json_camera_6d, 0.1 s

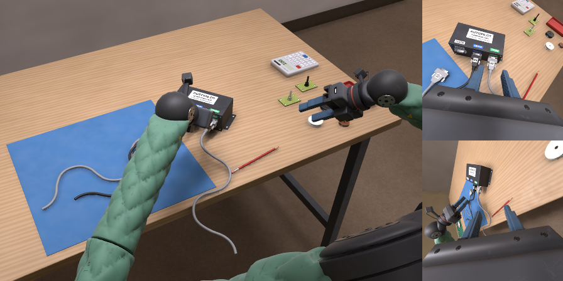R 257 -73 1248, -73 23 65, 68 40 62, 50. L -27 -65 1296, 27 2 96, 92 28 -26, 39. Camera 948, 2 -73 -68
{"right": {"position": [0.257, -0.073, 1.248], "rotation": [0.116, -0.889, 0.444, 0.677, 0.398, 0.620], "gripper": 0.050}, "left": {"position": [-0.027, -0.065, 1.296], "rotation": [0.274, -0.960, -0.061, 0.923, 0.280, -0.262], "gripper": 0.039}}

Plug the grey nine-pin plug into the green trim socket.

{"right": {"position": [0.257, -0.073, 1.248], "rotation": [0.116, -0.889, 0.444, 0.677, 0.397, 0.619], "gripper": 0.050}, "left": {"position": [-0.031, -0.074, 1.273], "rotation": [0.273, -0.960, -0.062, 0.923, 0.280, -0.264], "gripper": 0.039}}
